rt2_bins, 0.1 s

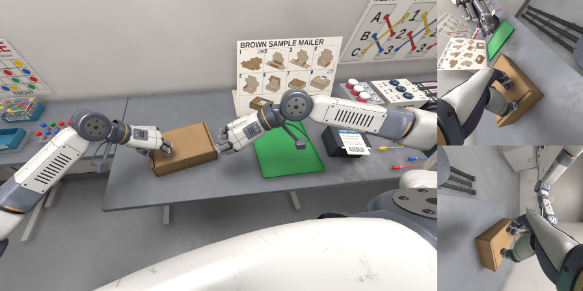R 428 -156 153, 57 30 -76, -45 89 0, 42, tips 15 18 125, 24 75 125, 6 75 126, -10 40 66, -21 39 59. L 505 66 85, 20 -3 -98, 16 99 0, 35, tips 15 -26 123, 23 -76 125, 7 -75 125, -10 -41 60, -21 -40 54. Base. Head -19 55. Camera 116 -23 613, 55 -18 -82, -32 -95 0

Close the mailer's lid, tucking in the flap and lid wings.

0 128 128 128 128 128 128 142 128 128 128 128 128 128 128 128 128 128 128 128 128 128 128 128 128 128 128 128 128 143 128 129 128 128 128 128 128 128 128 128 129 129 128 129 129 128 128 128 128 128
